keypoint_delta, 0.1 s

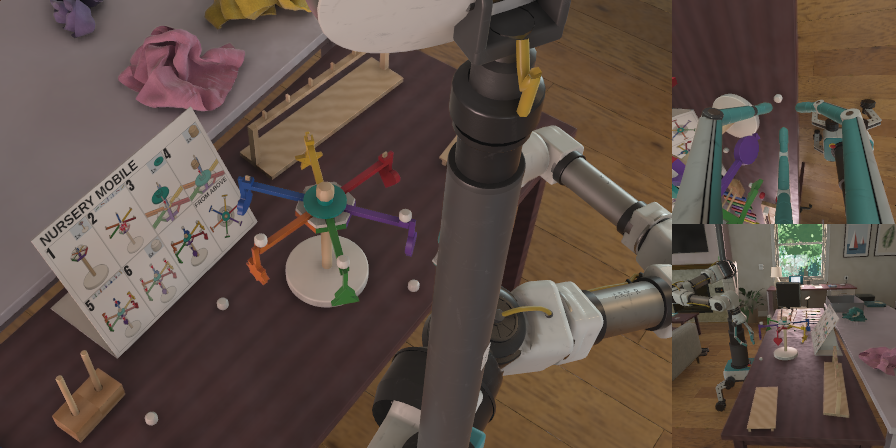R 196 1440 1041, -28 96 6, 31 15 -94, 41, tips 0 -27 199, 23 13 199, -24 13 200. Base. Camera 1574, -1 79 61, 100 1 0

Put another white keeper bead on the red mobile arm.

R476554505483491504495500501t500499500i500500500m500500500 B500500500
